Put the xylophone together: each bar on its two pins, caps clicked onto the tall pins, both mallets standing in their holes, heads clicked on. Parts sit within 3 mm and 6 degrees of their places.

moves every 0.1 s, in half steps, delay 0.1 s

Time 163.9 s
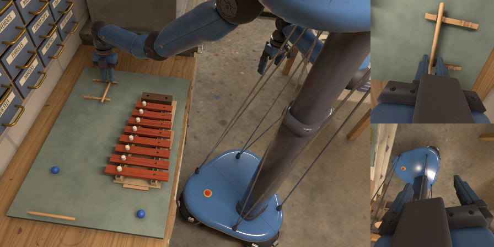C552 R605704489500600500582500557094e651652424 L425719477498599483401500513021e487641439

L497524497
L497526497500498500500
L498524499500498500480
L499512502
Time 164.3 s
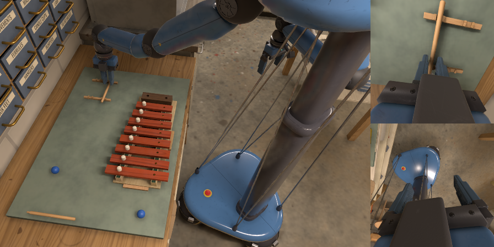C552 R605704490500600500582500557094e651652424 L425724476498598483401500512021e485639440

hold
hold
hold
hold
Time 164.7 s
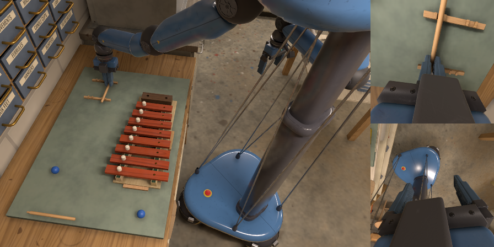C552 R605704490500600500582500557094e651652424 L425725477498599483401500512009e484638441

L500498500
L501486498
L503470497504500500500
L513462494511500498500
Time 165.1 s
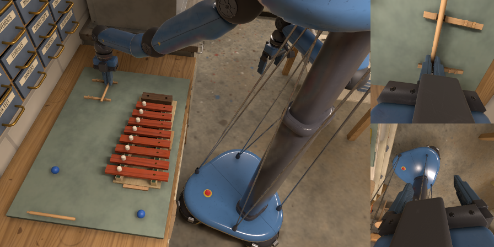C552 R605704490500600500582500557094e651652424 L425722476498599484401500512009e486641438

L521458489520500497500
L527458487523500496500
L531456486529500496500
L543454482541500494500
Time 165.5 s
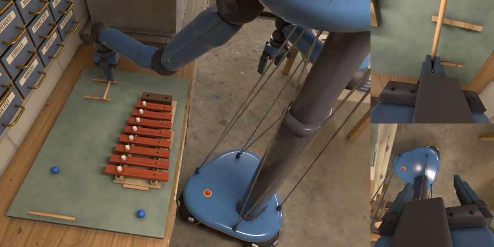C552 R605704489500600500582500557094e651652424 L430714475500600499401500512009e493650430

L555454479550500492500
L564452473559500491500
L570450469568500492500
L575450467570500491500
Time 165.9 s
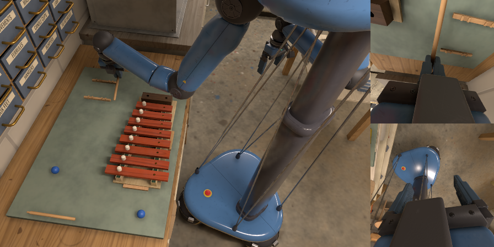C552 R605704490500600500582500557094e651652424 L442703469505592538401500512009e507661415

L575448467571500489500
L572446468573500490500
L573446466572500491500
L569452465570500491500
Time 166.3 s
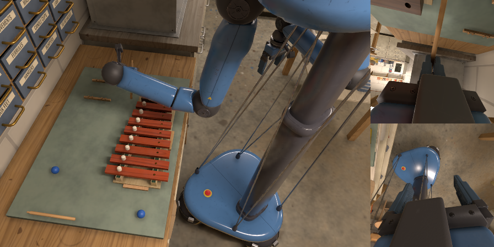C552 R605704489500600500582500557094e651652424 L460690461510554583401500512009e532668399

L566458463568500492500
L550478470552500494500
L530502484532500495500
L513512494
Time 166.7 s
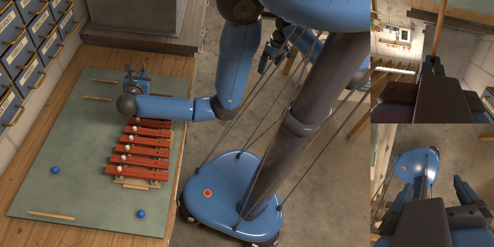C552 R605704489500600500582500557094e651652424 L471685455512521597401500512009e543668399

hold
L498504499
hold
hold
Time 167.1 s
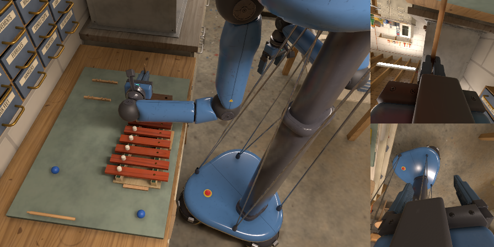C552 R605704490500600500582500557094e651652424 L471687454512518598401501512009e544668399

hold
L501504498502500501500
L503508499
L503510499
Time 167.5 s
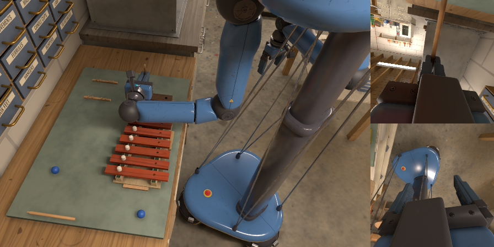C552 R605704490500600500582500557094e651652424 L472687454512517598401500512009e544668399

L501510498
L501510498
L500510500
L500510500
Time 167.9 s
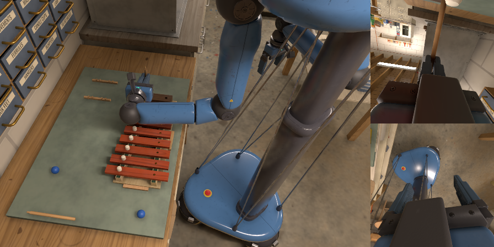C552 R605704489500600500582500557094e651652424 L472690454512517598401500512009e544668399

L500510500
L500510500
L500510500
L500510500
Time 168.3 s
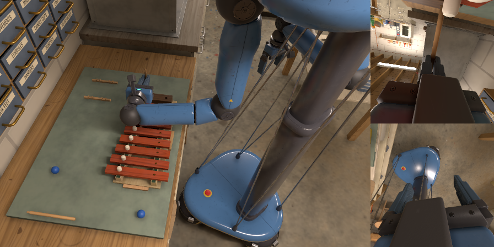C552 R605704490500600500582500557094e651652424 L472692454512517598401500512009e543668399

L500510500
L500510500
L500510500
L500510500
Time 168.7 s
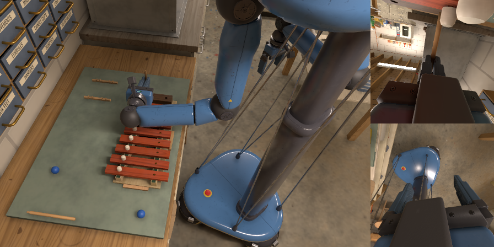C552 R605704490500600500582500557094e651652424 L472694454512517598401500512009e543668399

L500510500
L500510500
L500510500
L500510500
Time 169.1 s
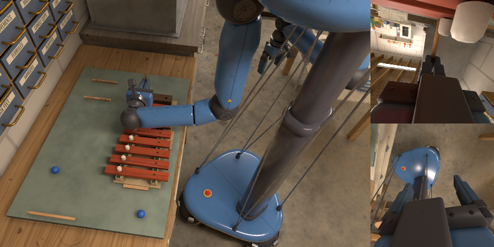C552 R605704490500600500582500557094e651652424 L472697454512517598401500512009e542668399

L500510500
hold
hold
L500500500
hold
